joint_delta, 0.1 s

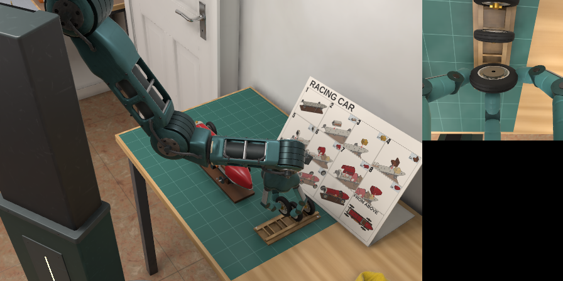R joints 74 24 70 38 -102 78, 257 -385 87, -1 -3 -100, -84 -54 2, 36, tips 0 -37 152, 35 20 152, -2 1 139. Torso joints 785. Base. Camera -577 -641 997, 69 37 -62, 47 -88 -2

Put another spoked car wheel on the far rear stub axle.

R474486578476448417485t500531488i462478480m500500500
